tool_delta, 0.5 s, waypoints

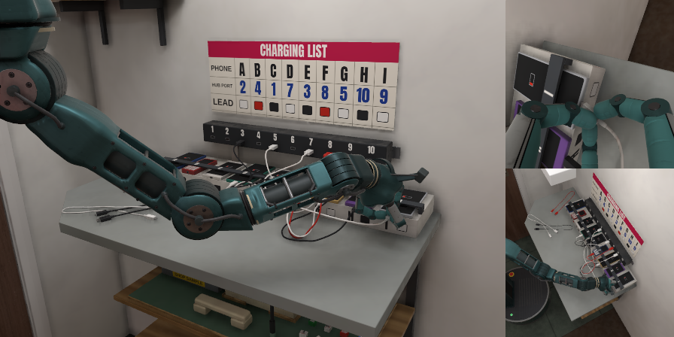R 291 442 928, 44 82 37, -62 57 -54, 4, tips 0 -1 130, 12 7 137, -14 8 137. Base. Camera 491, -1 33 95, 100 3 0

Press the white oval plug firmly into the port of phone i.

R505498501500483475496t500501499i485491488m515491488 B500500500
